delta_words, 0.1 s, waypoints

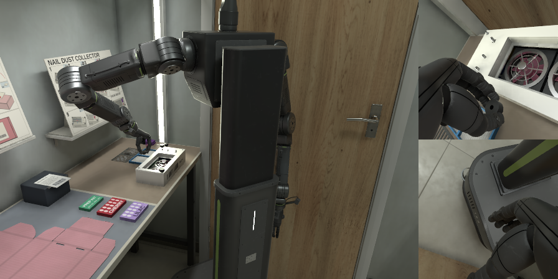R 343 889 1196, 29 82 49, -43 57 -70, 81, tips 13 -10 103, 18 89 104, 3 90 105, -11 90 102, -24 88 86. L -279 550 1264, -1 100 0, -72 -1 -69, 14, tips 13 -25 104, 20 -51 106, 5 -52 106, -9 -36 47, -18 -35 43. Base. Camera 1400, 1 36 93, 100 -2 0

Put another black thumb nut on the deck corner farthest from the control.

R away 1 tipaway 0t500500500 L up 5 near 67 cw 1 tipright 1 close 13t501490497i499505499m500505498r500500500l501501501
